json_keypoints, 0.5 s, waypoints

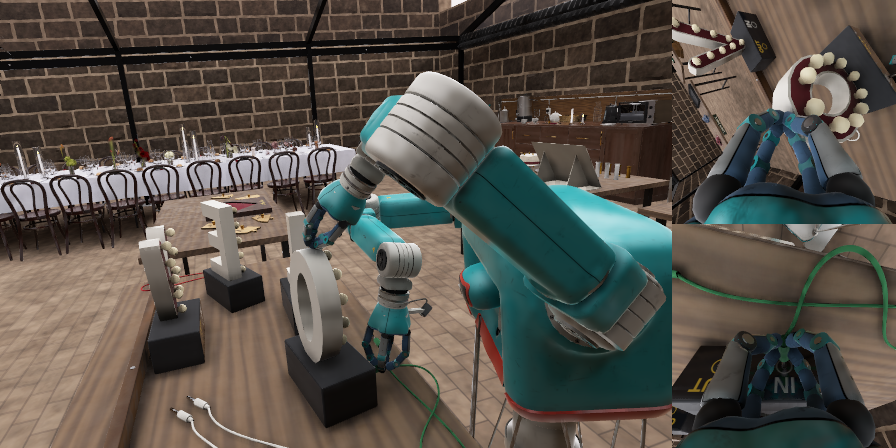R 323 34 47, 17 12 -98, 19 97 15, 12, tips 0 -11 121, 11 0 121, 0 14 123, -14 0 123. L 438 52 315, 63 -15 -76, -68 -57 -45, 0, tips 0 5 124, 6 0 124, 0 -6 124, -5 0 122. Base. Camera 305 766 546, 12 -96 -27, -99 -10 -8
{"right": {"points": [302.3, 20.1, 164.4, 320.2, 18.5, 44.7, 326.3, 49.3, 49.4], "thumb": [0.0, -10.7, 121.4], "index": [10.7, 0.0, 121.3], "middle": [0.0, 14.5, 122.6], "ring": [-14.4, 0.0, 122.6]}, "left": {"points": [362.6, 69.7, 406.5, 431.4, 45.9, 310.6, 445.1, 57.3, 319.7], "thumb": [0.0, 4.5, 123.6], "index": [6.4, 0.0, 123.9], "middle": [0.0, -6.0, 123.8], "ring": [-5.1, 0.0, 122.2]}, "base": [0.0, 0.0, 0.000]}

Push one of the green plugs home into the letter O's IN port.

{"right": {"points": [309.9, 25.3, 163.3, 328.9, 29.5, 44.4, 332.7, 48.9, 47.4], "thumb": [0.0, 2.7, 113.5], "index": [-9.0, 0.0, 108.4], "middle": [0.0, -8.6, 108.5], "ring": [8.3, 0.0, 107.8]}, "left": {"points": [365.1, 69.8, 398.3, 432.5, 46.9, 301.1, 446.3, 58.3, 310.1], "thumb": [0.0, -14.7, 111.2], "index": [-19.4, 0.0, 104.9], "middle": [0.0, 19.8, 104.9], "ring": [19.3, 0.0, 105.1]}}
